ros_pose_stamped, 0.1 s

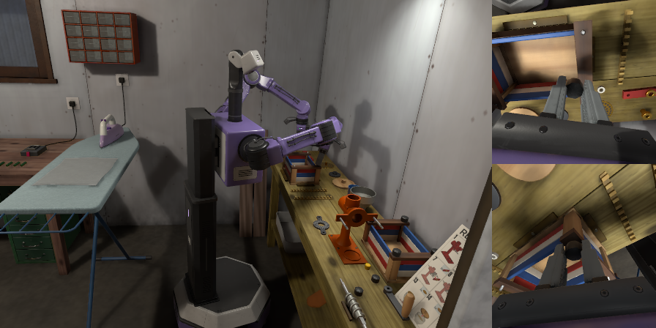R 540 25 131, -16 15 -98, -67 -74 0, 25. L 529 222 166, 0 0 -100, 52 85 0, 25. Base. Camera -418 -1344 760, 34 86 -38, 94 -35 4
right_pose: {position: {x: 0.5404, y: 0.0252, z: 0.1311}, orientation: {x: -0.928, y: 0.355, z: 0.102, w: 0.040}}
right_gripper: {position: 0.0255}
left_pose: {position: {x: 0.5287, y: 0.2223, z: 0.1658}, orientation: {x: -0.272, y: -0.962, z: -0.001, w: 0.000}}
left_gripper: {position: 0.0255}
base: {forward: 0.0000, left: 0.0000, turn_left: 0.000}

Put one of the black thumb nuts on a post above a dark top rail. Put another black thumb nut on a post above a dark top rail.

right_pose: {position: {x: 0.5403, y: 0.0250, z: 0.1283}, orientation: {x: -0.928, y: 0.355, z: 0.102, w: 0.040}}
right_gripper: {position: 0.0004}
left_pose: {position: {x: 0.5290, y: 0.2223, z: 0.1655}, orientation: {x: -0.271, y: -0.963, z: 0.000, w: 0.001}}
left_gripper: {position: 0.0003}
